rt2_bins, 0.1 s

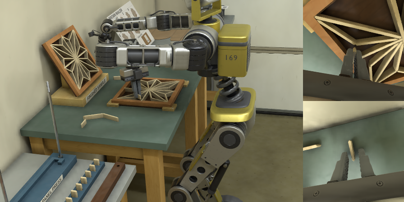R 655 -312 25, 30 0 -95, 0 -100 0, 22. L 328 61 41, -9 9 -99, -71 -71 0, 5. Base. Camera -248 1648 815, 28 -86 -43, -96 -28 -6

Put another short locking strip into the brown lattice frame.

0 129 128 126 128 128 128 205 129 127 128 128 127 127 255 128 128 128
